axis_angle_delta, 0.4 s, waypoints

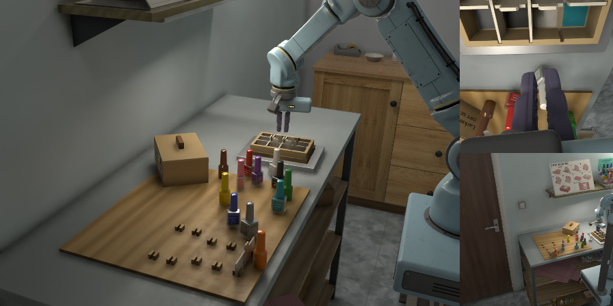R 548 -175 115, 0 0 -100, -97 -23 0, 8. Base. Camera 186 1133 634, 33 -85 -41, -93 -37 2

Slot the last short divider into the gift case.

position: -1.6 9.9 1.0; rotation: 0.00 0.00 1.00 30.0; gripper: 1.3
base: 0.0 0.0 0.0
